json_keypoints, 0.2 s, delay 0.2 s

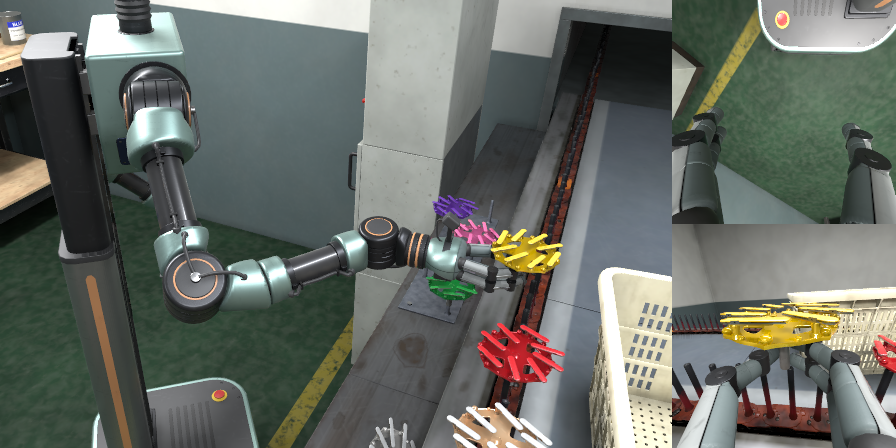R 598 -592 1142, 82 -57 0, -57 -82 0, 8, tips 0 -13 145, 12 12 146, -12 12 146. L 99 301 619, 10 7 -99, -99 3 -10, 126, tips 0 75 146, 12 -74 147, -12 -74 147. Base. Camera 68 -1285 1714, 26 82 -52, 96 -29 3
{"right": {"points": [499.5, -524.1, 1141.8, 606.2, -580.8, 1141.7, 590.5, -603.5, 1141.6], "thumb": [0.0, -12.6, 145.1], "index": [11.5, 12.0, 146.5], "middle": [-11.5, 12.2, 146.4]}, "left": {"points": [87.3, 292.4, 738.3, 26.5, 303.6, 612.1, 171.9, 299.1, 626.3], "thumb": [0.0, 74.8, 145.6], "index": [11.5, -73.6, 146.7], "middle": [-11.5, -73.6, 146.7]}, "base": [0.0, 0.0, 0.000]}

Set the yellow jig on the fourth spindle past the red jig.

{"right": {"points": [505.1, -538.5, 1147.2, 611.1, -595.5, 1146.9, 600.2, -612.3, 1146.9], "thumb": [0.0, 1.7, 138.7], "index": [11.5, 0.8, 142.3], "middle": [-11.5, 0.8, 142.3]}, "left": {"points": [87.3, 292.8, 738.2, 26.5, 303.9, 612.0, 171.8, 299.4, 626.2]}, "base": [0.1, 0.1, 0.000]}
